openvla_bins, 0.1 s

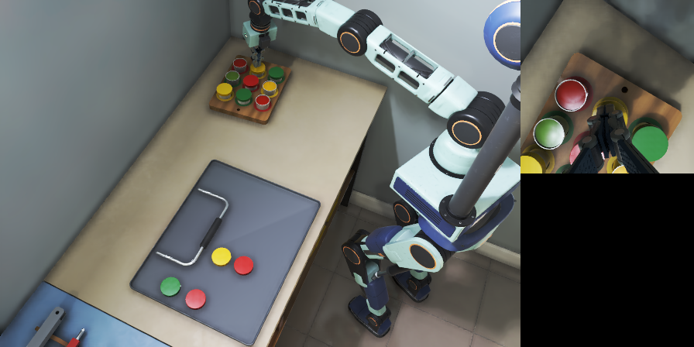R -12 -388 1753, -7 43 90, 91 -34 23, 0. Base. Camera 2072, 0 -57 -82

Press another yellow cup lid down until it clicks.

125 131 114 128 128 127 79 128 128 128
